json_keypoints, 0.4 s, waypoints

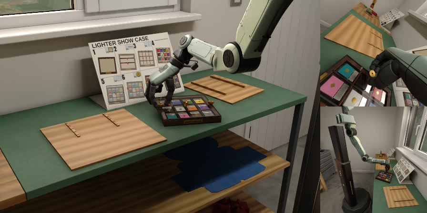R 440 -401 53, 0 -1 -100, 94 33 0, 27, tips 20 33 149, 31 79 150, 8 79 150, -13 48 80. Base. Camera 339 965 629, 7 -91 -40, -100 -8 1
{"arm": {"points": [439.9, -399.7, 172.9, 418.2, -408.7, 52.9, 462.7, -392.9, 52.9], "thumb": [19.7, 32.8, 148.7], "index": [31.1, 79.1, 149.7], "middle": [8.1, 79.3, 149.6], "ring": [-13.4, 48.3, 79.8]}, "base": [0.0, 0.0, 0.000]}

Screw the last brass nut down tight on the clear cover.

{"arm": {"points": [440.9, -401.6, 172.9, 426.2, -420.1, 52.9, 455.0, -382.7, 52.9], "thumb": [19.4, 33.2, 148.7], "index": [31.0, 78.9, 150.5], "middle": [8.1, 79.2, 148.9], "ring": [-13.3, 48.5, 79.3]}, "base": [0.1, 0.1, 0.000]}
